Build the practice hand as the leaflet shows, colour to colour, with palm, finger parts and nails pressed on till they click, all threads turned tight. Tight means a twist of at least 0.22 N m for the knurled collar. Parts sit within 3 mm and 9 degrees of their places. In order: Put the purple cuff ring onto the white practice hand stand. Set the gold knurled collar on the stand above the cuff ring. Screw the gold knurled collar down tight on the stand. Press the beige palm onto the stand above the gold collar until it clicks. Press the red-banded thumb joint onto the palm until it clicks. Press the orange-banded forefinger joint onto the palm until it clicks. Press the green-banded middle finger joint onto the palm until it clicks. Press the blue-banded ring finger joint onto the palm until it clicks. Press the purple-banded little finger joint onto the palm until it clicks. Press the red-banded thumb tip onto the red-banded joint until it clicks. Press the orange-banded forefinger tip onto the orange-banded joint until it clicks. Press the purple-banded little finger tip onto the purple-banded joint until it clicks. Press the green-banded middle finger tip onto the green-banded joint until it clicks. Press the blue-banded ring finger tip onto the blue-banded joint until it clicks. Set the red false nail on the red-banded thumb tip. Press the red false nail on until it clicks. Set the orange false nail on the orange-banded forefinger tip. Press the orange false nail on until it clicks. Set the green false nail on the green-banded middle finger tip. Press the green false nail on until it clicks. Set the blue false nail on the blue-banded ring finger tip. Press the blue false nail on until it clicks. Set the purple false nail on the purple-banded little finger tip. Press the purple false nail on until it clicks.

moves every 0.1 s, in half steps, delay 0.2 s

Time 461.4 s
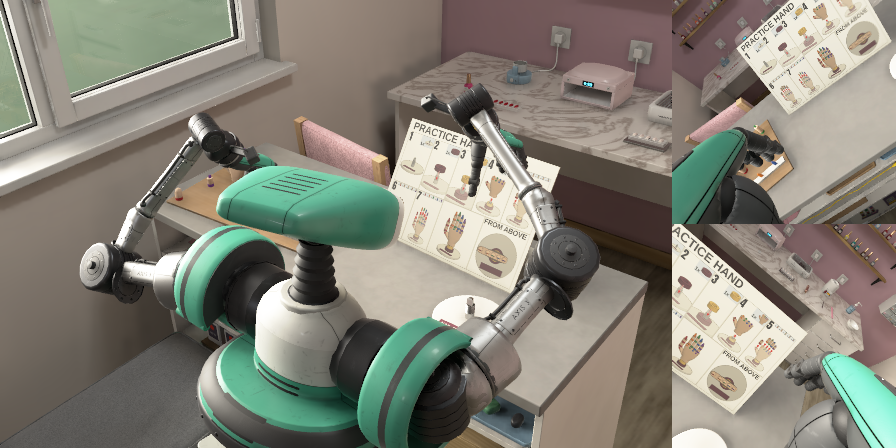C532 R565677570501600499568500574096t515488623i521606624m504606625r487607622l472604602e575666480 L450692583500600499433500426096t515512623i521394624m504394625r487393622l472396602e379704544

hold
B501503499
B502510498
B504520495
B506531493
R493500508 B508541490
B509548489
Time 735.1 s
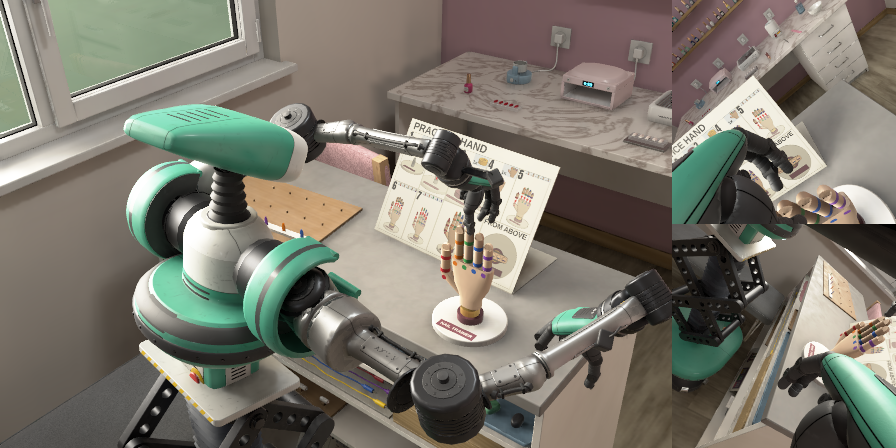C532 R582716475500600500430500571065t515507624i524587626m507587625r490541566l479539560e527686433 L558694555501600502429502429046t515491626i521413628m505447609r490460566l479461559e471657589

hold
Lt500504499m501502493
Lm500500496
Lm500499497
L498496501t500497501i500508502
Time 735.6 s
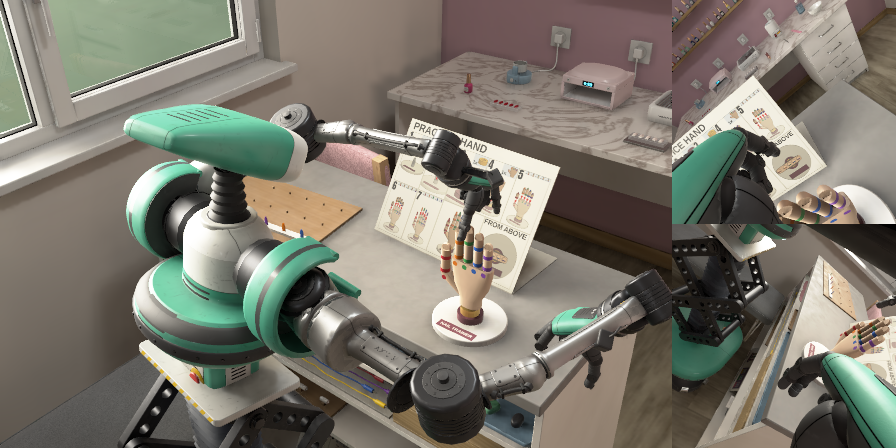C532 R582716475500600500430500571065t515507624i524587626m507587625r490541566l479539560e527686433 L558694555501600502429502429072t515512623i515394624m506458576r490460566l479461559e471657589

L497474502t500492502i500513502
L490456510t500488501i500516501e487474502
L467464536t500488501i500511500
L444486565500498500500t500490500i500510500
L430508585498496501500t500490500i500511500
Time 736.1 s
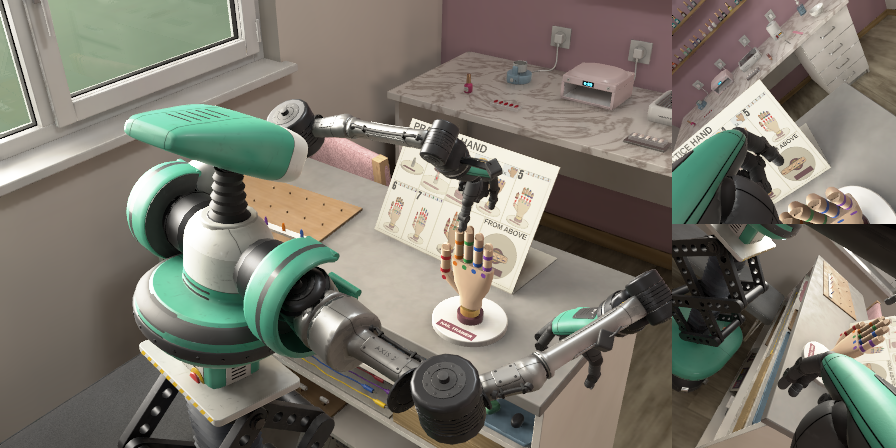C532 R582716475500600500430500571065t515507624i524587626m507587625r490541566l479539560e527686433 L555688558501600502429503430051t515500625i515412626m506456574r490460566l479461559e468653592

L427518590t500490500i500511500
L425524588t500490500i500511500e436506596
L424524587500498503500t500491500i500512500e428508589
L423524585498496504500t500491500i500512500e425514581
L424524587t500491500i500506500e421518574
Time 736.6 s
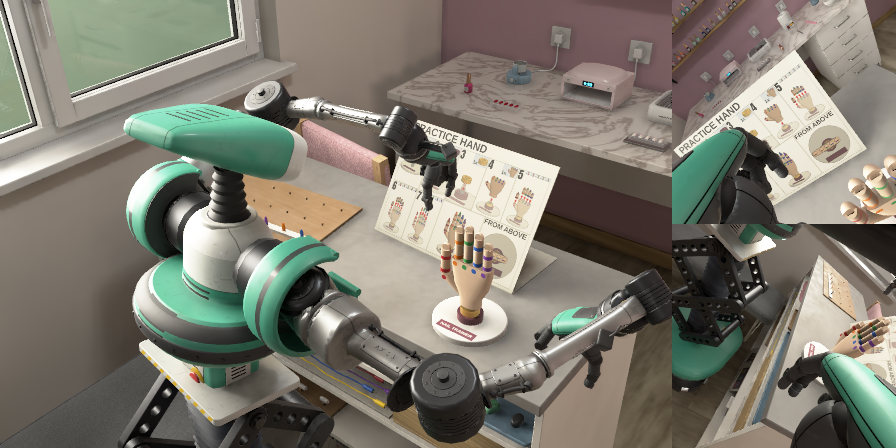C532 R582716475500600500430500571065t515507624i524587626m507587625r490541566l479539560e527686433 L537692581502600502431503428028t515485625i515429626m506456574r490460566l479461559e453654618

L423526588500496503500t500489500i500505500e417520567
L422526586t500495499i500503499e411524561
L422526583498498501500t500494498i501508498m500500499e407524552
L421528582498498501500t500497500i499500500m501500500
L418528578500496503500t499497500m501500500
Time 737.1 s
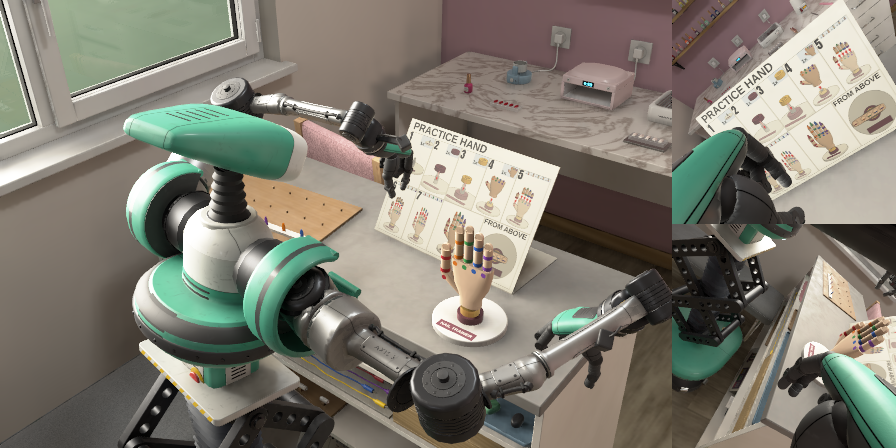C532 R582716475500600500430500571065t515507624i524587626m507587625r490541566l479539560e527686433 L518698603502600501433502426011t515473624i516439625m506456574r490460566l479461559e431659635

L417532577t499498501i499497501m500500501
L419532576500498503500t500495499i501506499m499500499
L418534574498498501500t500498500i500500499m499500500e389536511
L415534571i500498500e388534499
L413534570500496500500
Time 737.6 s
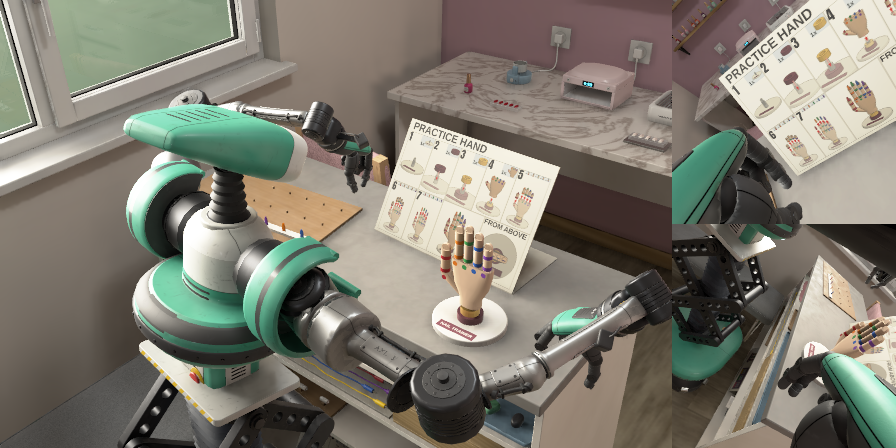C532 R582716475500600500430500571065t515507624i524587626m507587625r490541566l479539560e527686433 L497706624501600501434501425005t515468624i516441625m506456574r490460566l479461559e403669643

L412536566
L412538566500498503500
L411540564500498503500
L410540563
L410540560500496500500
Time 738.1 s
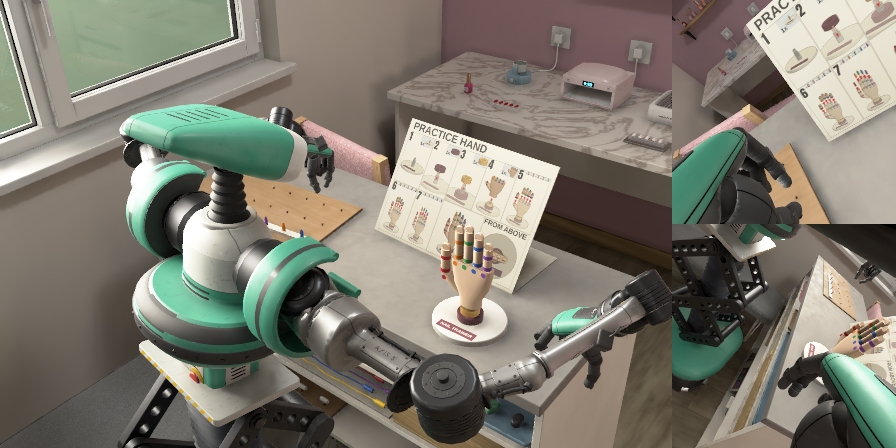C532 R582716475500600500430500571065t515507624i524587626m507587625r490541566l479539560e527686433 L475716642500600500436501423007t515469624i516438625m506456574r490460566l479461559e374680637

L410542560
L409542558
L409542558500498500500e433528435
L409542558500496500500e444526437
L410544560e452520441
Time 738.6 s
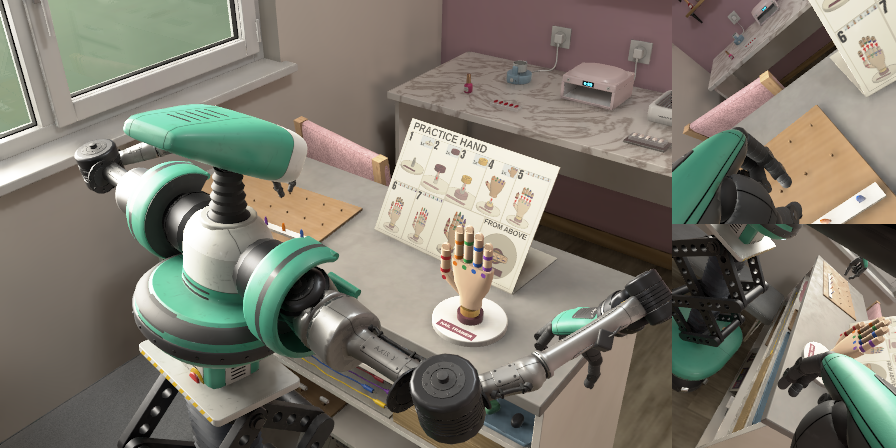C532 R582716475500600500430500571065t515507624i524587626m507587625r490541566l479539560e527686433 L452727658501600500438501422007t515469624i516438625m506456574r490460566l479461559e352688621

L412544559501496502500e461514446
L415550554e473508455
L438560537e479508468
L467564519
L489554505
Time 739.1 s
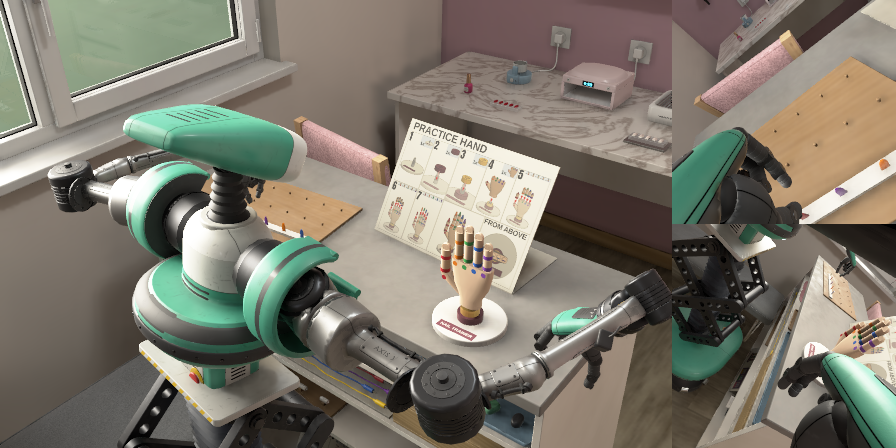C532 R582716475500600500430500571065t515507624i524587626m507587625r490541566l479539560e527686433 L431739672500600500440500420007t515469624i516438625m506456574r490460566l479461559e343692608

L498540501
L500520500
hold
hold
hold
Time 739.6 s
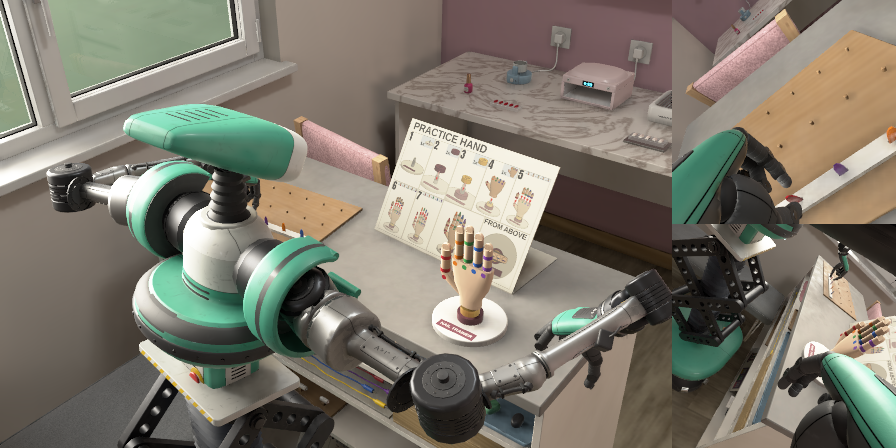C532 R582716475500600500430500571065t515507624i524587626m507587625r490541566l479539560e527686433 L430748673500600500440500420007t515469624i516438625m506456574r490460566l479461559e343691608

Lt500497500i500502500
L497498500500498500500t500495500i500505500
hold
Lt500496500i500505500
Lt500496500i501505500
Lt500496500i501505500
